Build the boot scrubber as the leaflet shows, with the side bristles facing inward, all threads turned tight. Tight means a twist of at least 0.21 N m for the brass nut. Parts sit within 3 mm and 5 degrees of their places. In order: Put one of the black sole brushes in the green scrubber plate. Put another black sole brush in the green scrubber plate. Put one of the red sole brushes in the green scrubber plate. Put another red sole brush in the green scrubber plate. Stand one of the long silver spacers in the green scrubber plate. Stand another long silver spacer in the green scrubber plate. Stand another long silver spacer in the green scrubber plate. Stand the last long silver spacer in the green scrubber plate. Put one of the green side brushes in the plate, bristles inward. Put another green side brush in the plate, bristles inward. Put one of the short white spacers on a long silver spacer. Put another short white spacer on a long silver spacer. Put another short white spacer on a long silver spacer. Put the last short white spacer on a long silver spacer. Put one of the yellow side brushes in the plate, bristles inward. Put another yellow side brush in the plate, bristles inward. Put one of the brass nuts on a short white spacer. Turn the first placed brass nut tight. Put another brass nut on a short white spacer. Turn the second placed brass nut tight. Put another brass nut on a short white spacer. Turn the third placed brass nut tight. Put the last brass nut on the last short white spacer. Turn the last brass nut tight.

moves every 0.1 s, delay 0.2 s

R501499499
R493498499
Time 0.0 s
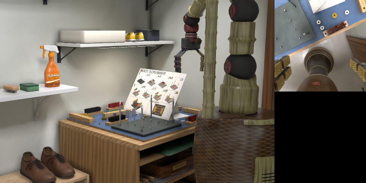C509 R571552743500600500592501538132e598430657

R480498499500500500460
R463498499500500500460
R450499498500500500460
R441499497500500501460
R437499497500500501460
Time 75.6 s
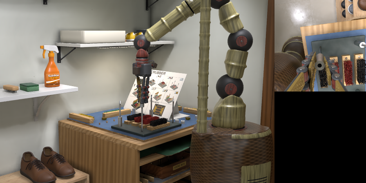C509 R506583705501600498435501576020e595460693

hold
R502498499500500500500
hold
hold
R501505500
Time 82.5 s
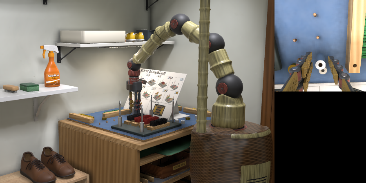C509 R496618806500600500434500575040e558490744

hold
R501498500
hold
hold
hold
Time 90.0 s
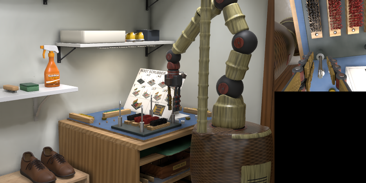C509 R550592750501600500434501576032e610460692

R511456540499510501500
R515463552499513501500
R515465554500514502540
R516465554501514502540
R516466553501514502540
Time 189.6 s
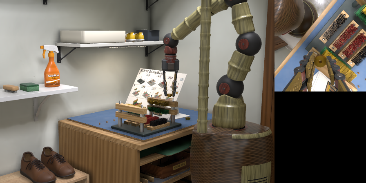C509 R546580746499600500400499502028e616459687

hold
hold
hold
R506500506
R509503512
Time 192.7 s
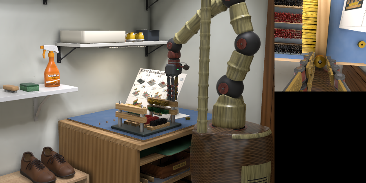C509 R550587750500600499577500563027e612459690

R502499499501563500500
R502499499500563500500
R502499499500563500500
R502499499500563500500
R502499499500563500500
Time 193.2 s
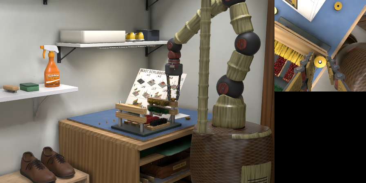C509 R550587750500600500587500451027e612459690

R501499499500564500500
R501499499500564500500
R501499500501563500500
R501499500501563500500
R501499500500554500510
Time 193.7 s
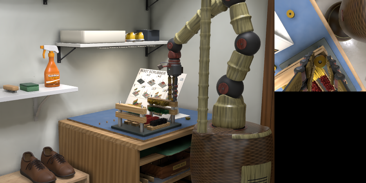C509 R550587750500600499506499400027e612459690

R501499500500539500500
R501499500501523500500
R501499500501510500500
hold
hold
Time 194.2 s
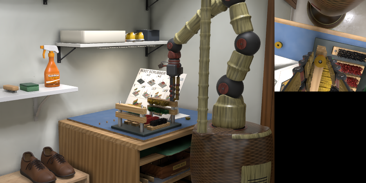C509 R550587750500600500448500415037e612459690

hold
hold
R502499500500486500500
R502499500500471500500
R502498499500455500500
R501498499500446500500
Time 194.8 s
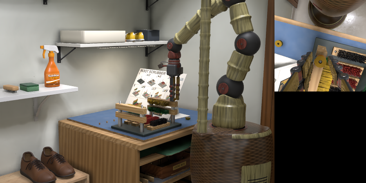C509 R550587750500600500465500406037e612459690

R501498499499441500500
R501499500499441500500
R501498500500440500500
R502498500500440500500
R502498499500440500500
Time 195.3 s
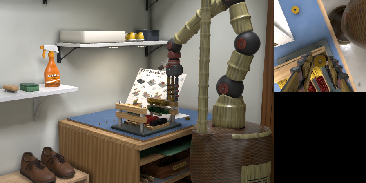C509 R550587750500600499559499419037e612459690

R502499499499440500500
R501499500499440500500
R501498500500440500500
R501498500500440500500
R502498499500440500500
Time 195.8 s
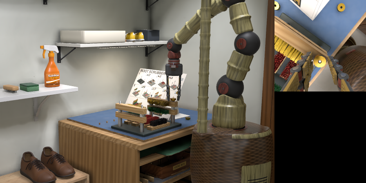C509 R550587750500600500598500521037e612459690

R502499499500440500500
R501499500500441500500
R501499500499441500500
R501499500499440500500
R501498500500440500500
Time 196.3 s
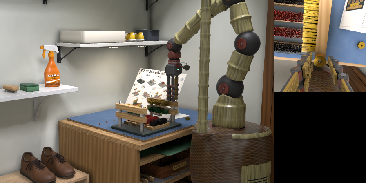C509 R550587750500600500542500591037e612459690

R501498499500440500500
R501498499500440500500
R502499499500440500500
R502499499500440500500
R501499499499440500500
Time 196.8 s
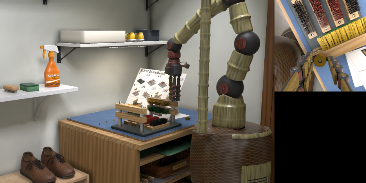C509 R550587750500600500442500582037e612459690

R501498499499440500500
R501498500500440501500
R502498500500440501500
R502499499500443500482
R501499499500455500500
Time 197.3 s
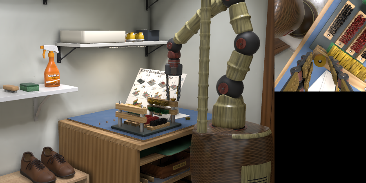C509 R550587750500600500400500491037e612459690

R501499499500470500500
R501498499500486500500
R502498499500495500500
hold
hold
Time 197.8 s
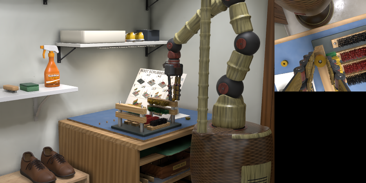C509 R550587750500600500415500447028e612459690

hold
hold
R501498500500514500500
R501498500500530500500
R501498500500545500500
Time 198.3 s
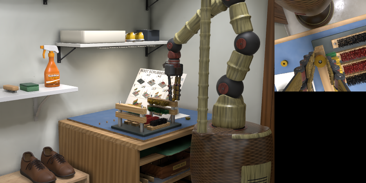C509 R550587750500600499410500457027e612459690

R501498500500554500500
R501498500501558500500
R502498500501560500500
R502498500501560500500
R502498501500560500500
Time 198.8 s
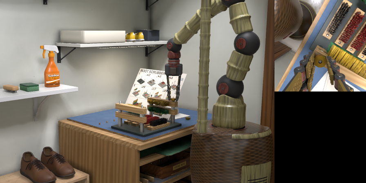C509 R550587750500600500413500549027e612459690

R502498501501560500500
R502498500501560500500
R502498500501560500500
R502498500500560500500
R502498500501560500500
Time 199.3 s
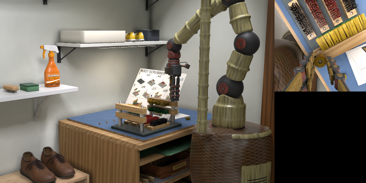C509 R550587750500600499488501599027e612459690

R502498500501560500500
R503498500501560500500
R503498500500560500500
R502498500501560500500
R502498499501560500500
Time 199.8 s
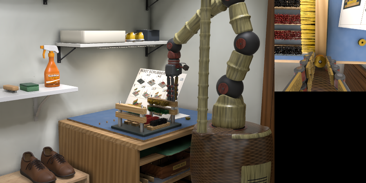C509 R550587750500600499579501561027e612459690

R502498499501560500500
R502499499500560500500
R502499499500560500500
R502499499500560500500
R502498499500559500500
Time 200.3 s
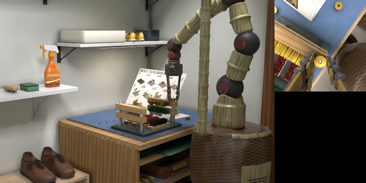C509 R550587750500600499592500462027e612459690

R502498499500560500500
R502498499500560500500
R501498499500560500500
R501498499500560500500
R501498499500557500510
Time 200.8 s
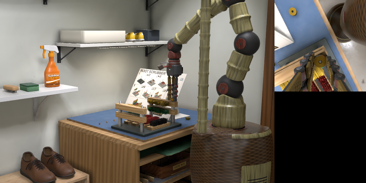C509 R550587750500600499514499401027e612459690

R501498499500545500500
R501498500500530499500
R501498500500515500500
hold
R502499499
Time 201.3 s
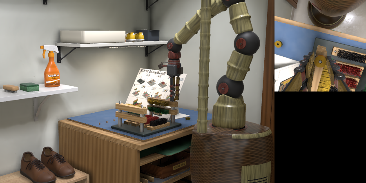C509 R550587750500600499449499414033e612459690

hold
hold
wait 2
R501499500500485500500
R501498499500469500500
R502498499500452500500
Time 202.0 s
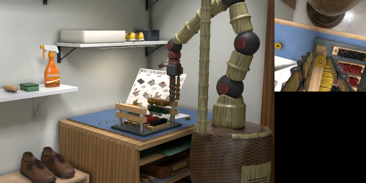C509 R550587750500600499449499414037e612459690

R502498499500442500500
R502499500500437500500
R501499500500436500500
R501499500500436500500
R501498499500435500500
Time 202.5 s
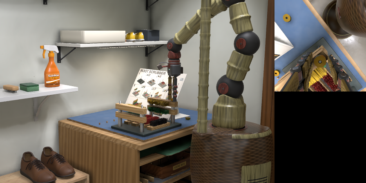C509 R550587750500600500537500407037e612459690

R502498499499435500500
R502498500499435500500
R502499500500436500500
R501499500500436500500
R501499499500436500500
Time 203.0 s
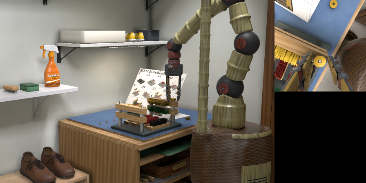C509 R550587750500600499600500494037e612459690

R501498500500435500500
R501498500500435500500
R502498500499436500500
R501499499499436500500
R501499499500436500500
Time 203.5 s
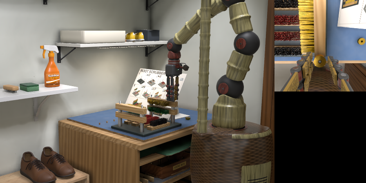C509 R550587750500600500549500587037e612459690

R501499499500435500500
R502498499500435500500
R501498500500436500500
R501499500500436500500
R501499500500435500500
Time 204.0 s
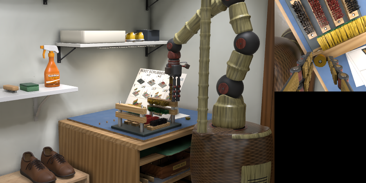C509 R550587750500600500443500582037e612459690

R501499499499435500500
R502498499499436500500
R502498499500439501482
R502498499500452501500
R501498499500468500500
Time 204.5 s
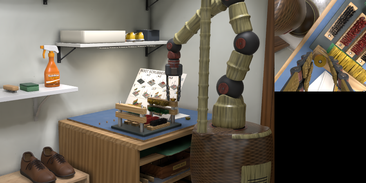C509 R550587750500600499401500485037e612459690

R501498500500484500500
R501499500
R502499500
hold
hold
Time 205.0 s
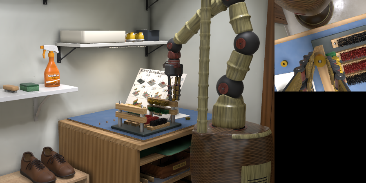C509 R550587750500600500415499447028e612459690

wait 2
R502499500500515500500
R502499500500532500500
R502499500500549500500
R502499500500558500500
R502499500500564500500
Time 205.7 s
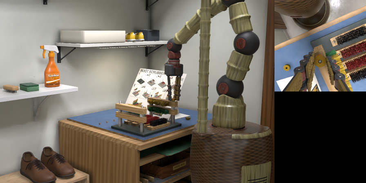C509 R550587750500600499404499472028e612459690

R502499500500566500500
R502499500501566500500
R502499500501566500500
R502499500500565500500
R502499500500565500500
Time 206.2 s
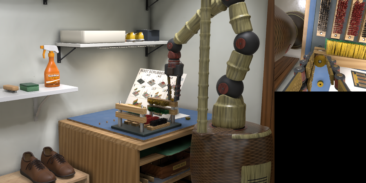C509 R550587750500600500431500573028e612459690

R502499499500565500500
R502499499500565500500
R502499499500564500500
R502499499500564500500
R502499499500565500500
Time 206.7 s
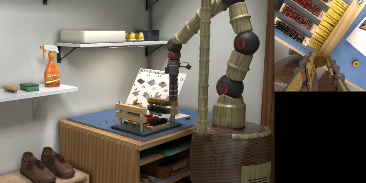C509 R550587750500600500537500593027e612459690

R502499500501565500500
R501499500501564500500
R501499500500564500500
R501499500500565500500
R501499500500565500500
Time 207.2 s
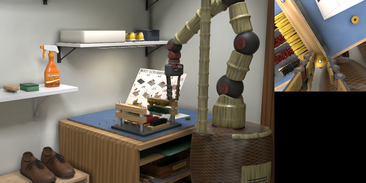C509 R550588750500600499600500508027e612459691

R501499500501565500500
R501499500501565500500
R502499500501564500500
R502499500500564500500
R502499500500565500500
